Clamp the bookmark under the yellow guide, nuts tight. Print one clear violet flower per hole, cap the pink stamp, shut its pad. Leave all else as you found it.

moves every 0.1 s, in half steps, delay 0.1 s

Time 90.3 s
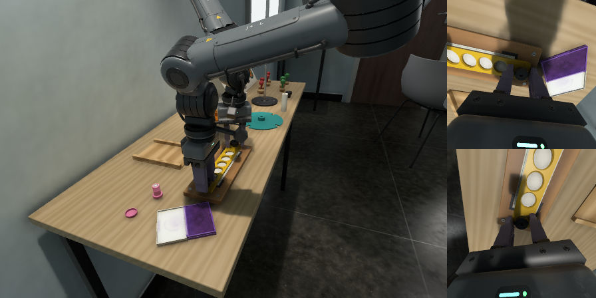C531 R506598421500600500402500481034e476480469 L486598372500600500476500403034e548505343

R500500500500404500500e499502502 L502500501500404500500
R500500500500440500500 L500500500500442500500
R500500500 L500502500500480500500
hold
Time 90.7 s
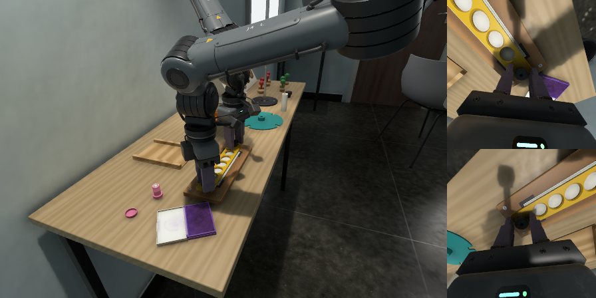C531 R506598421500600500434500425034e476480469 L486598372500600500540500409034e548506343

R500500500500500500485 L500500500500500500485
R500500500
hold
hold
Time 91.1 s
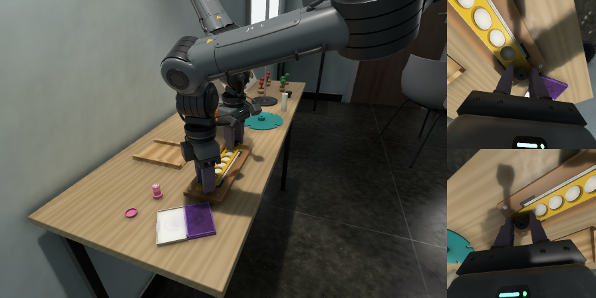C531 R506597421500600500435500424032e476480469 L486598373500600500541500409025e548506343

hold
hold
L500500500500500500493
R500500500500500500493 L500500500500500500504
R500500500500500500504
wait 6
R500500500500544500500 L500500500500544500500
R500500500500588500500 L500500500500588500500
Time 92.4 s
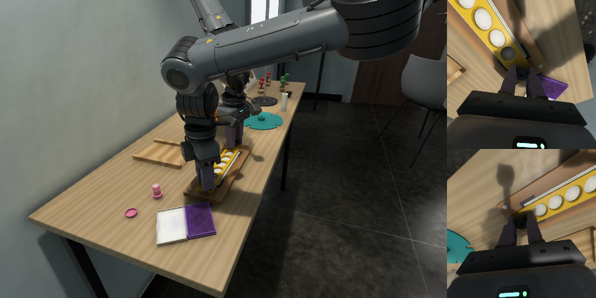C531 R505597421500600500431500427024e476481470 L486598373500600500537500407024e548505343

R500500500500604500500 L500500500500602500500e489472495
R500500500500604500500 L501500498500604500500
R500500500500604500500 L501500498500606500500
R500500500500604500500 L501500498500604500500
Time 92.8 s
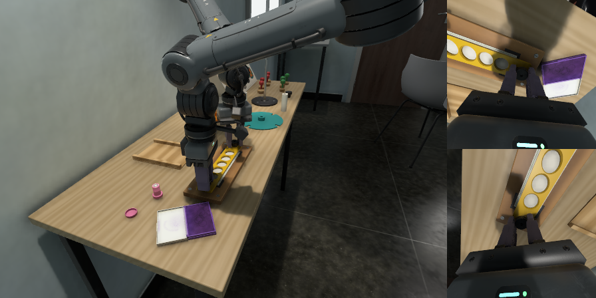C531 R505598421500600500400500497024e475489475 L486598373500600500460500408024e546500342

R500500500500606500500 L501500498500604500500
R500500500500604500500 L501500498500604500500e487470500
R500500500500604500500 L501500498500604500500
R500500500500606500500 L499500498500606500500
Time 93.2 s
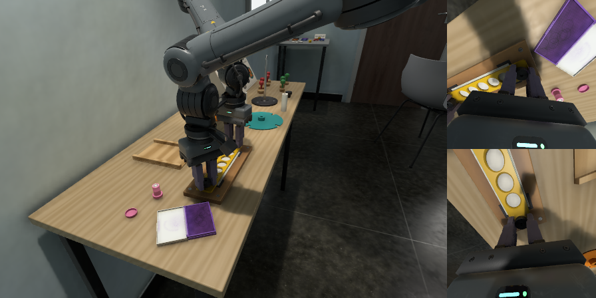C531 R506598421500600500428500570024e476496480 L486598373500600501406500465024e543494342

R500500500500604500500 L499500498498604499500
R500500500500604500500 L499500498498604501500
R500500500500604500500e505520510 L499500498499604502500e485468508
R500500500500604500500e500500500 L499500498500604500500
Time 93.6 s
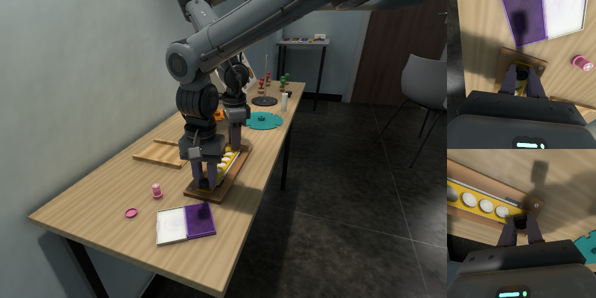C531 R506598421500600500501500600024e478501483 L486598373500600500410500543024e541488344

R500500500500604500500e500500500 L499500498499604502500
R500500500500604500500e499496498 L499500498499604502500
R500500500500606500500 L499500498499604502500
R500500500500606500500e500500500 L499500498500604500500e493482508
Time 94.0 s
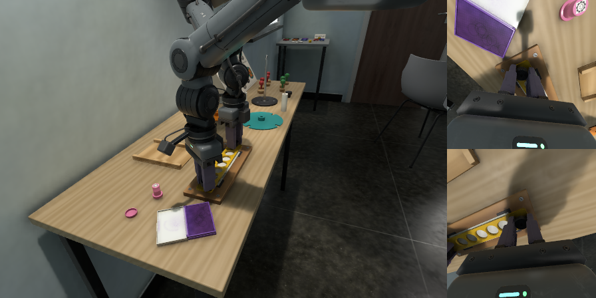C531 R506598421500600500565500576024e478501482 L486598373500600500458500591024e538483345

R500500500500604500500e499496498 L498500499500606500500e498494506
R500500500500604500500e499496498 L498500499500606500500e502502501
R500500500500606500500e500498500 L498500499500604500500e501502498
R500500500500604500500e502504501 L498500499500604500500e500498500
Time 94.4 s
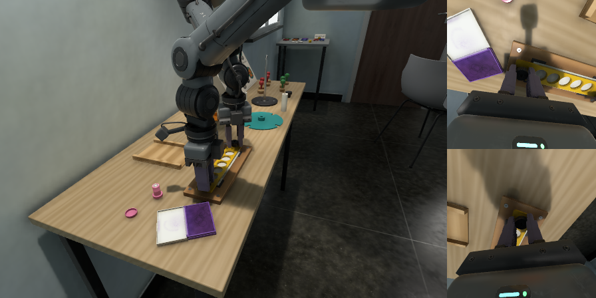C531 R506598421500600500600500506024e478501483 L486598373500600500537500593024e537481347

R500500500500604500500e501500498 L498500499500604500500e500498500
R500500500500604500500 L498500499500604500500e499498502
R500500500500604500500 L498500499500604500500e499498502
R500500500500596500510e516540517 L498500499500596500510e500500500
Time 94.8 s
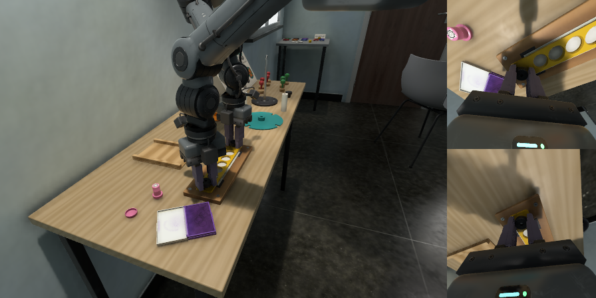C531 R505598421500600500567500426024e478503484 L486598372500600500596500529024e537480347

R499500502500560500500 L498500499500560500500
hold
hold
hold
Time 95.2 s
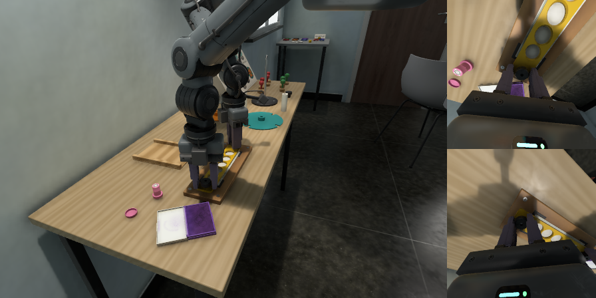C531 R505598421500600500536500407034e480507486 L486598372500600500600500493034e537480347

L502500501
R501500498500492500500 L502500501500494500500
R501500498500456500500e491478487 L500500500500456500500
R501500498500418500500e487464481 L500500500500416500500
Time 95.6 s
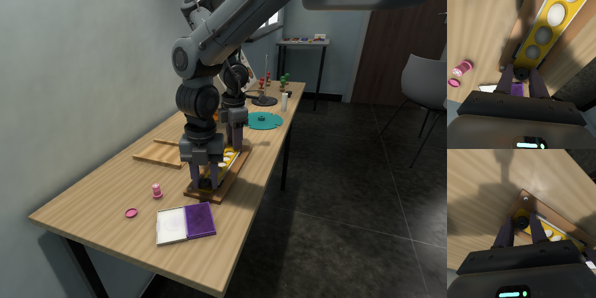C531 R505598421500600500538500408034e480507485 L486598372500600500600500495034e537480347

R498500499500400500500 L500500500500400500500
R500500500500396500500e492472485 L500500500500396500500
R502500501500396500500 L502502501500396500500
R500498500500396500500 L500500500500396500500
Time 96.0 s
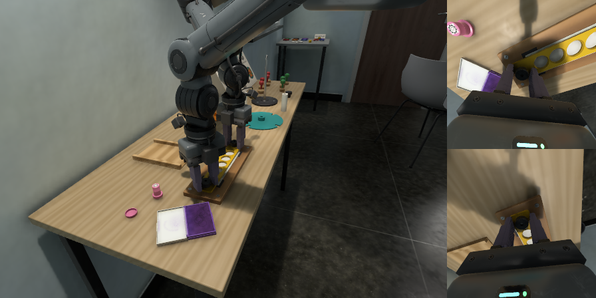C531 R506598421500600500593500463034e477498481 L486598373500600500572500569034e541488344

R500500500500394500500e493468483 L498500499500396500500
R500500500500396500500e496476484 L500500500500396500500
R500498500500396500500 L500500500500396500500
R500500500500396500500 L500500500500396500500
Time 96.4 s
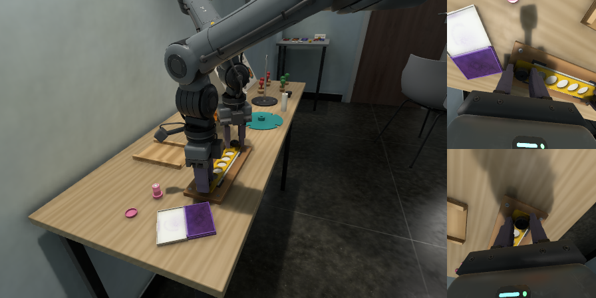C531 R506598421500600500591500541034e476493478 L486598372500600500501500600034e543494343

R498500499500396500500 L500500500500396500500
R500500500500396500500 L500500500498396499500
R501500498500394500500 L500502500498396499500
R500500500500396500500e500464473 L499502502500396500500
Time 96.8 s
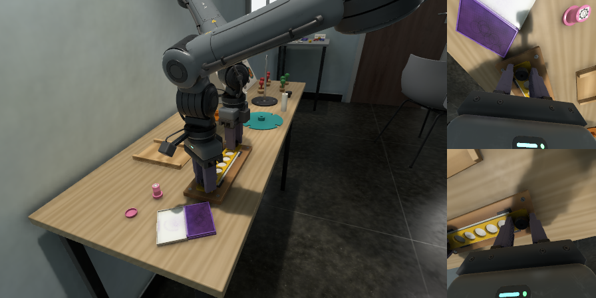C531 R506598421500600500534500594034e475488475 L486598372500600500429500570034e546500343

R500500500500396500500 L500500500500396500500
R500498500500396500500 L501498498500396500500
R500498500500396500500 L500500500500396500500e506510500
R500500500500396500500e502492492 L500502500500396500500e500502500
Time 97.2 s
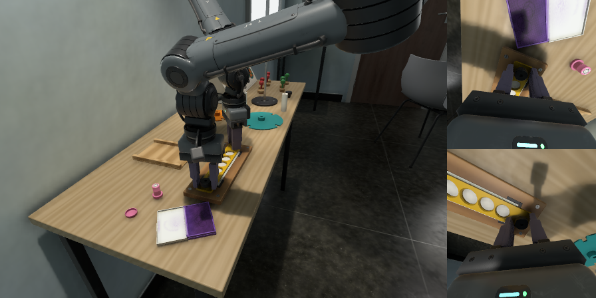C531 R505598421500600500456500590034e476480469 L486598372500600500400500497034e548505343

R500500500500396500500e500502500 L498500499500396500500e500500500
R499500502500396500500e499506504 L500500500500396500500e502502501
R500500500500394500500 L502500501500394500500e500498500
R500500500500396500500e501498498 L500500500500394500500e500500500
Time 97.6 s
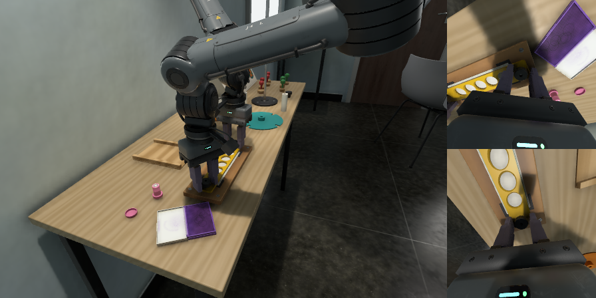C531 R505598421500600500405500530034e476480469 L486598372500600500432500426034e548505343

R501500498500396500500e499504502 L498498499500396500500e498500501
R499500502500396500500e499504502 L500500500500396500500e499502502
R500498500500396500500e499502502 L500500500500396500500e500500500
R500500500500404500500e500500500 L500500500500404500500
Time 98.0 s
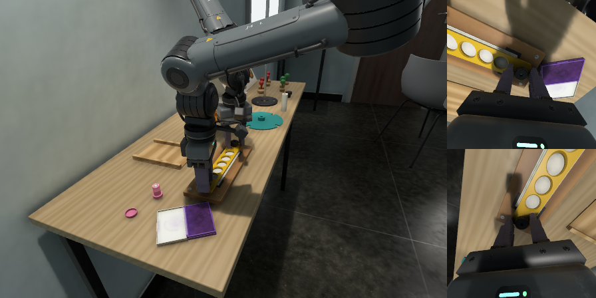C531 R505598421500600500412500453034e476480469 L486598372500600500506500400034e548505343

R500500500500440500500 L500498500500442500500
L502500501500480500500
hold
R500502500500500500485 L500500500500500500485
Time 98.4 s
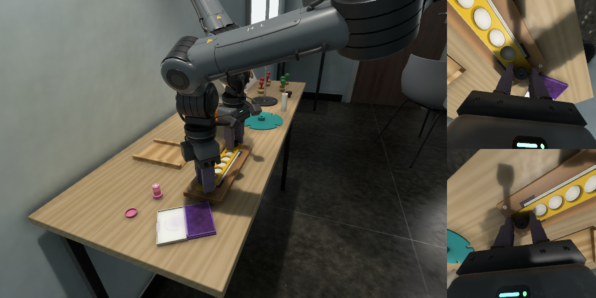C531 R505598421500600500434500424034e476480469 L486598372500600500541500409034e549506343

hold
R500500500
hold
hold
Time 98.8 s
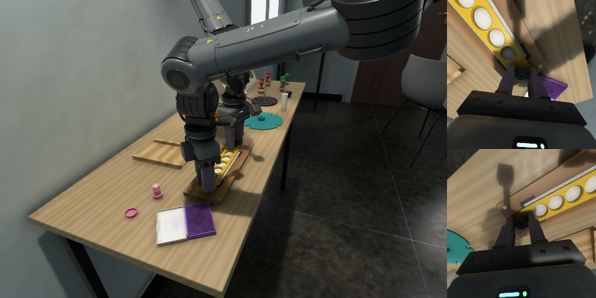C531 R505598421500600500435500424025e476480469 L486598372500600500541500409025e549506343

hold
R500500500500500500493 L500500500500500500493
R500500500500500500504 L500500500500500500504
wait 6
R500500500500528500500 L500500500500528500500
R500500500500558500500 L500500500500558500500
R500500500500580500500 L500500500500580500500
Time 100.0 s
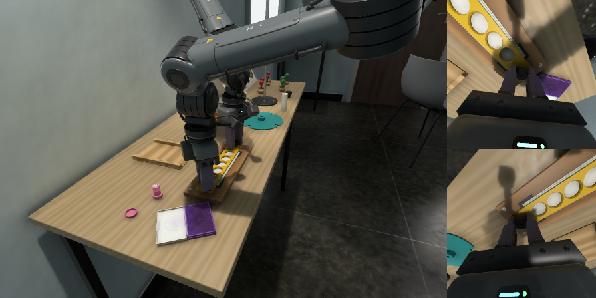C531 R505598421500600500420500440025e476482470 L486598373500600500521500402025e548505343

R500500500500596500500 L501500498500596500500
R500500500500602500500 L501500498500602500500e489474496
R500500500500602500500 L501500498500602500500
R500500500500604500500 L501500498500604500500
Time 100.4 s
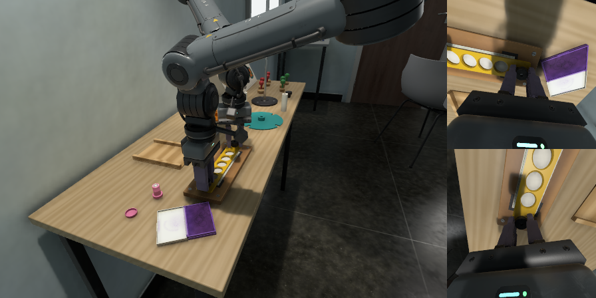C531 R505598421500600500400500502025e475487474 L486598373500600500456500410025e547501342

R500500500500604500500 L501500498500604500500
R500500500500604500500 L501500498500604500500
R500500500500604500500 L501500498498604499500e484468504
R500500500500604500500e504522514 L499500498498604499500
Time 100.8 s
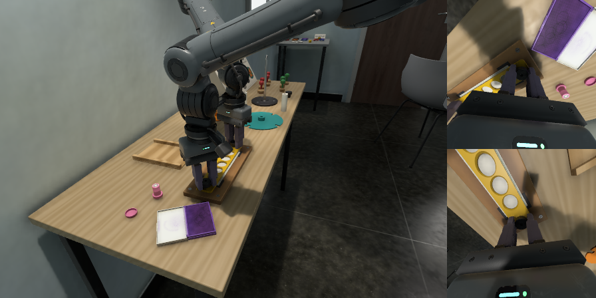C531 R506598421500600500439500579025e476496480 L486598373500600500402500478025e544494342

R500500500500598500500 L499500498500598500500
R500500500500574500500 L499500498500574500500
R500500500500488500500 L500500500500488500500
hold
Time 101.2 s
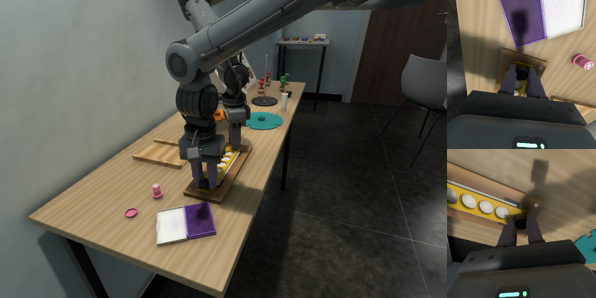C531 R505598421500600500473500596025e477498481 L486598373500600501401500516025e542491343

hold
hold
hold
L500500500500524500500
L500500500500554500500
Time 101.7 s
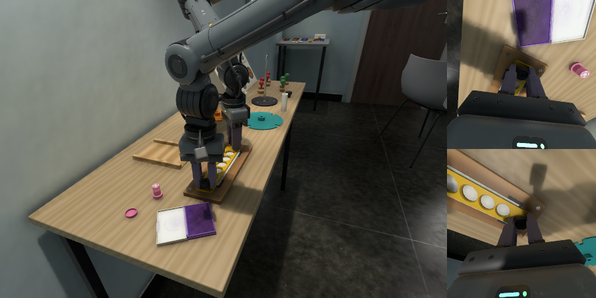C531 R505598421500600500468500595024e477498481 L486598373500600501402500517024e542492343

L498500499500578500500
R500500500500500500500 L500500500500474500500
hold
hold
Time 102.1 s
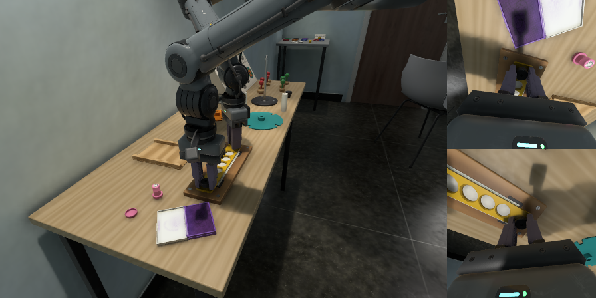C531 R505598421500600500468500595024e477498481 L486598373500600501402500520024e543492343

hold
hold
R500500500500542500500 L500500500500540500500
R500500500500586500500 L500500500500582500500e488474507
R500500500500602500500e505518510 L500500500500598500500
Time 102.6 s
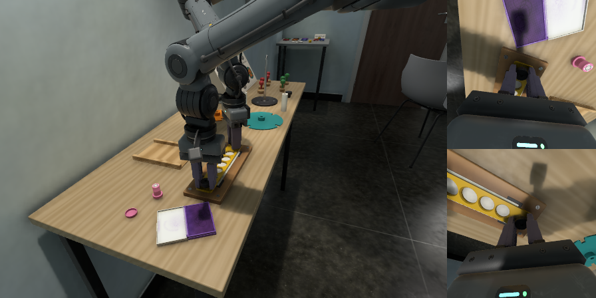C531 R505598421500600500489500599024e478500482 L486598373500600501408500539025e541489343

R500500500500602500500e501504502 L499500502499600502500
R500500500500604500500 L500500500499600502500
R500500500500604500500e498498499 L500500500500600500500
R500500500500602500500 L500498500500600500500
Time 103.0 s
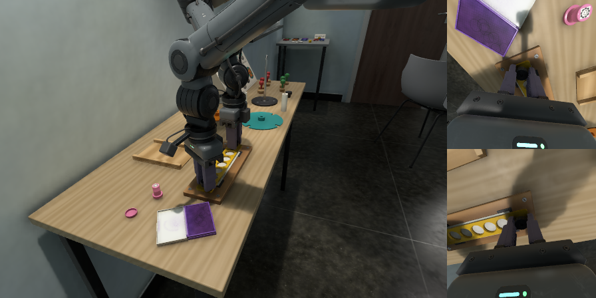C531 R506598421500600500562500579025e478501483 L486598373500600500459500591026e538483346

R500500500500604500500e501498498 L500498500502600501500e492480506
R500500500500604500500e501496498 L500498500500600500500e497492503
R500500500500602500500e502502501 L498498499499600502500e500496500
R499500502500604500500e500500500 L500500500502600501500e500496500
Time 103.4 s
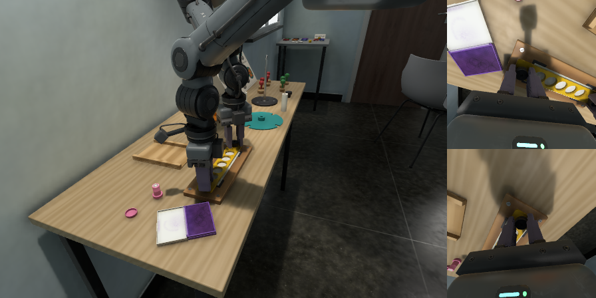C531 R506598421500600500599500513026e478501483 L486598373500600500533500594026e537481347

R499500502500604500500 L500500500500600500500e500498500
R498500499500604500500 L500500500500602500500e500502500
R498500499500604500500 L500500500500600500500e500500500
R498500499500602500500 L500500500500598500500e500498500
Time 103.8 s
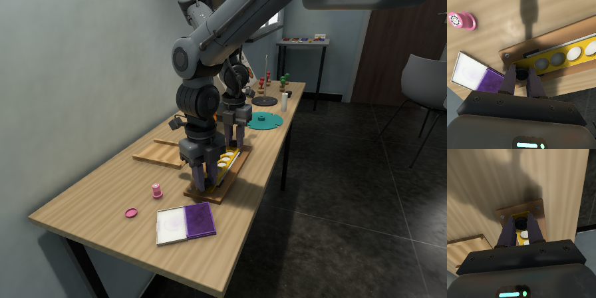C531 R506598421500600500580500439025e479505485 L486598372500600500589500546025e537481347

R499500502500594500500 L500500500500594500500
R499500502500560500500 L500500500500558500500
L499500502500520500500
hold
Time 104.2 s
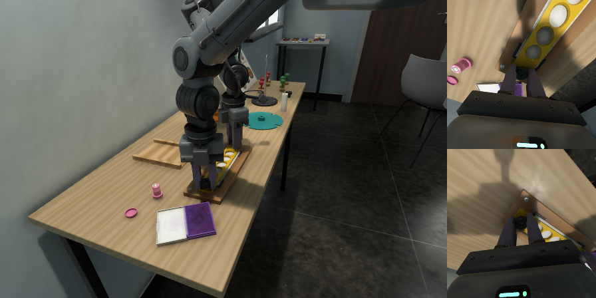C531 R506598421500600500537500407025e480508486 L486598372500600500600500496025e537479348

hold
hold
R498502501500502500514 L501500502500502500513
hold
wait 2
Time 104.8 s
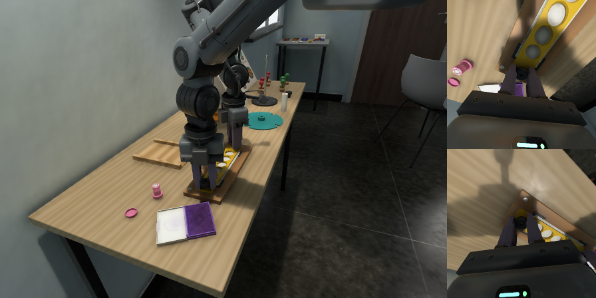C531 R506598421500600500537500407024e480508486 L486598372500600500600500495024e536479348

hold
hold
R501496498 L499498498
R500482500e501502502 L499486498
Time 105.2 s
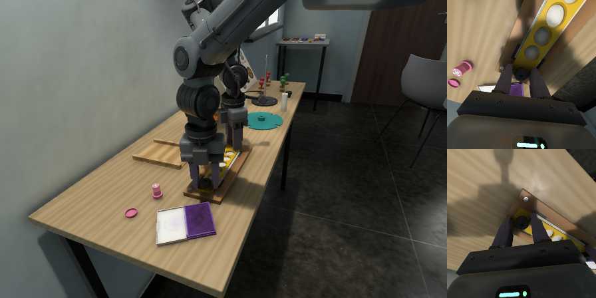C531 R505598421500600500536500407038e480508486 L486598373500600500600500494037e536479348

R499468498499496502500e506514508 L502470499
R494462494497484503500e496492501 L513456498
R488464486494468505504e478452489 L529450494
R474476475491444510500e474432484 L554454487
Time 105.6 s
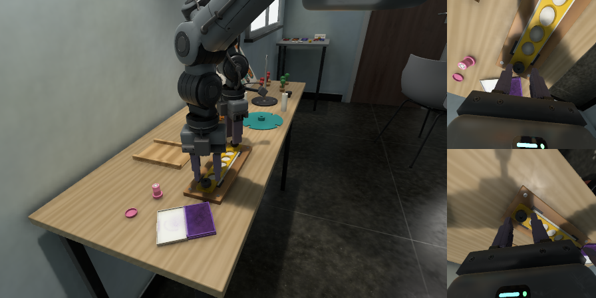C531 R504590419498600497548499412038e478504486 L489589372500600500600500494037e539472343

R466492467490426514500e480446492 L577462482
R467498465489418515500 L591468482e554470433
R465500464488416519500 L595470483e563492431
R463500464489416524500e495488511 L591468482e567492433
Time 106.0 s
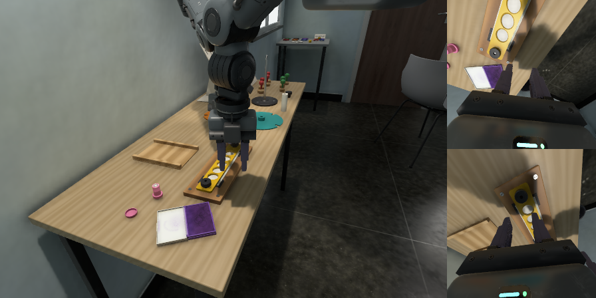C531 R496589412491598485589502455042e475495486 L508581368499600500600501494037e551466328

R463500464492416525500e495490509 L592470480e571496438
R463500464496416528500e495484503 L592470480e578500444
R463498464494418532500e494476500 L592470480
R465498464496420534500e493472496 L592468480
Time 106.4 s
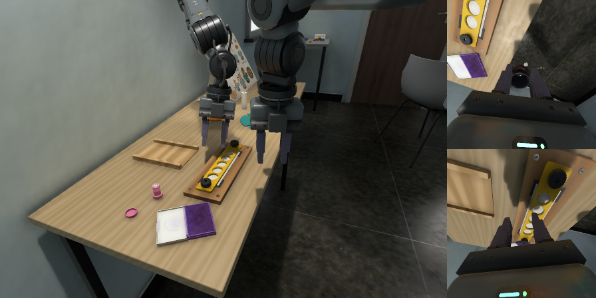C531 R488589404484595472596521516042e474492486 L529574363499600500600501494037e567464315

R462498465497420537500e494470492 L592468480
R463498464500422540500e495472488 L587470481e586498464
R463498464502422542500e497472482 L582472483e590512467
R465500464501424544500e498470479 L560480487
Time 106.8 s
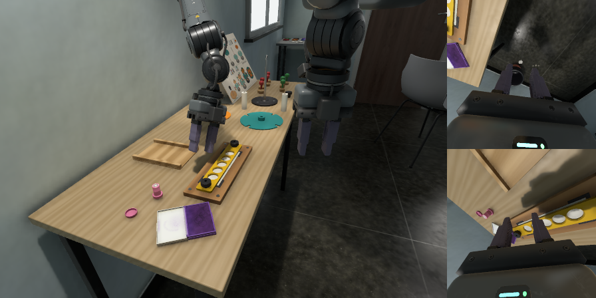C531 R480589396477589461567543560042e473487485 L546568360499600500600501494037e581462309

R462498465502426547500e500476481 L536488492
R462496465505428552500e502502494 L514496496
R465496464506430554500e502520507 L504500499
R464498466508432555500e503522505
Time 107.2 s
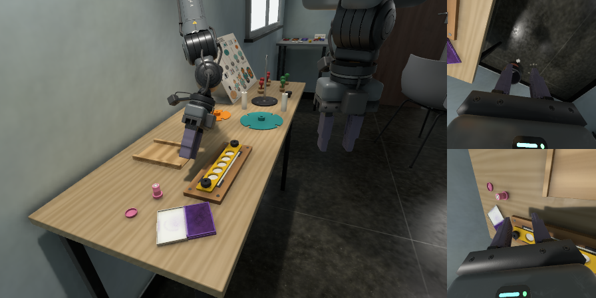C531 R473588388471581449506555584042e473483481 L553565358500600500600500494037e592463306

R462498465508434557500e503526509
R465496464509436559500e505526504
R466498467512438562500e506524500
R467498465512442562500e507526496
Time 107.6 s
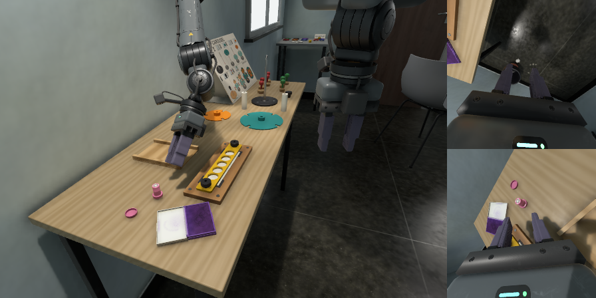C531 R464588380465570438438532571042e474490482 L553565358500600500600500494037e592463306

R468498467511446560500e507524496
R476496476509460545500e506516495
R485498487506476529500e504514499
R494500494502488515500e503510503
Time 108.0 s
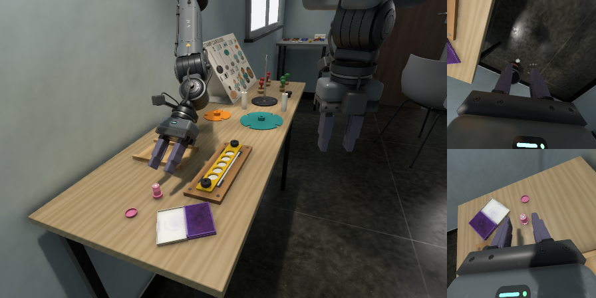C531 R458587374462561431413501549042e476494481 L553565358500600500600500494037e592463306

Re501504502
L500500500
hold
hold
R498510493500500500492
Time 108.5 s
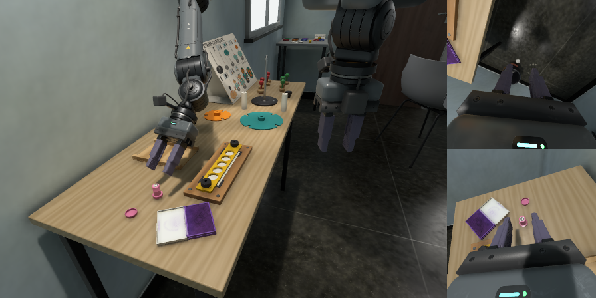C531 R458587374462561430412500548042e476494481 L553565358500600500600500494037e592463306

R495522488
R493532483
R491536481
R491532481
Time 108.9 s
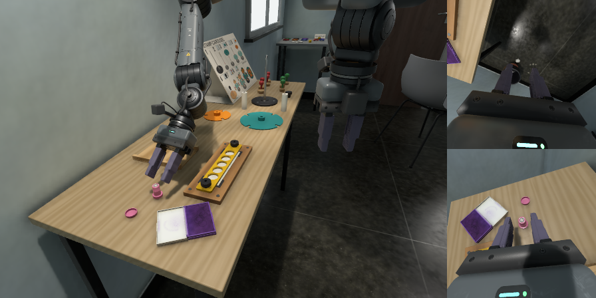C531 R456594371462561430412500547034e479499476 L553565358500600500600500494037e592463306

R494524486
R494516492
R497510497
hold
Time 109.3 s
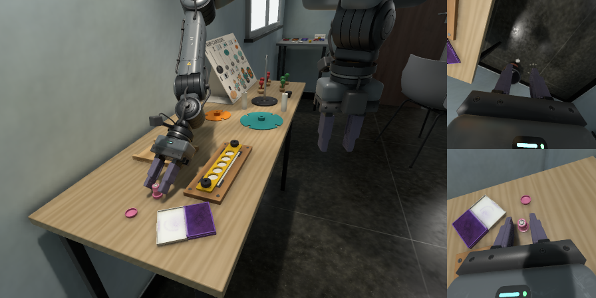C531 R455598368462561430412500547034e481503473 L553565358500600500600500494037e592463306

hold
R500500500500500500476
hold
hold
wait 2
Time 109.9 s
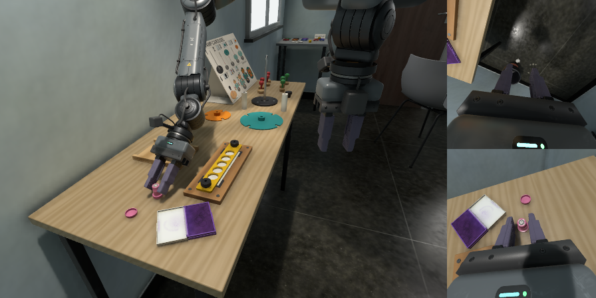C531 R455598368462561430412500547023e481503473 L553565358500600500600500494037e592463306

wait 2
R500498500500500500493
hold
R498500499
hold
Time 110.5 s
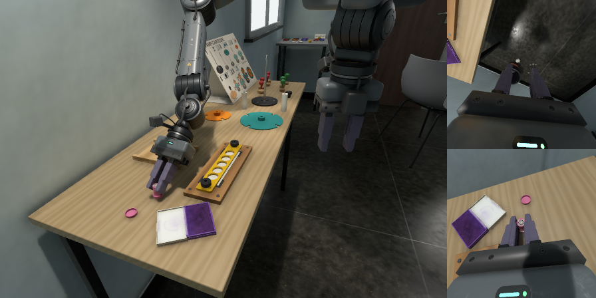C531 R455597368462561430412500547016e481503473 L553565358500600500600500494037e592463306

R500498500
R500480500
R502460501
R509448492501498498500
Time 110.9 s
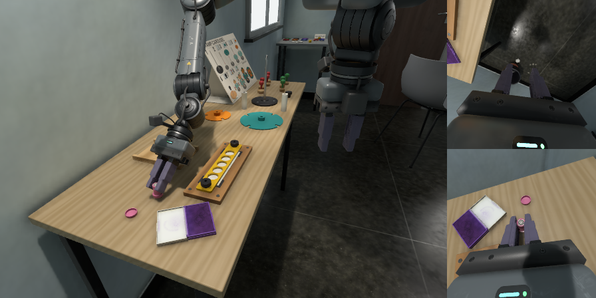C531 R455594368462561430412500548016e479500475 L553565358500600500600500494037e592463306

R522448482500496500500
R547466464500492500500
R571486446500490500500
R582496437500488500500
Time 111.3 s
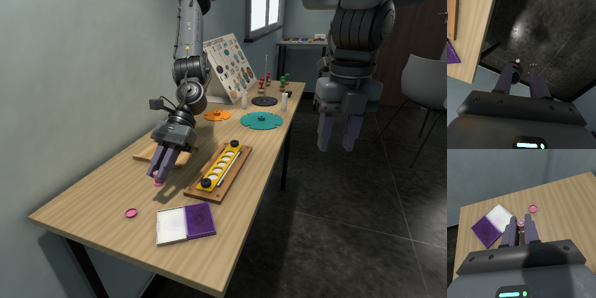C531 R462585363465561429410500544016e479496471 L553565358500600500600500494037e592463306

R582500437500486500500e523506446
R573506445500488500500
R562514454500490500500
R538534472
